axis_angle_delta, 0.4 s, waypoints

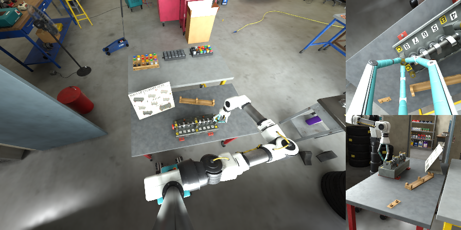R 376 -520 182, 0 0 -100, 91 41 0, 12, tips 0 -13 200, 11 6 199, -11 5 199. Base. Camera 41 -29 1140, 45 -10 -89, -23 -97 -1

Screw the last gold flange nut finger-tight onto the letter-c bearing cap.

position: 0.0 0.1 0.1; rotation: 0.00 0.00 1.00 16.8; gripper: 1.7; thumb: 0.0 -0.4 0.0; index: 0.3 0.1 0.0; middle: -0.2 0.1 0.1
base: 0.0 -0.1 0.0
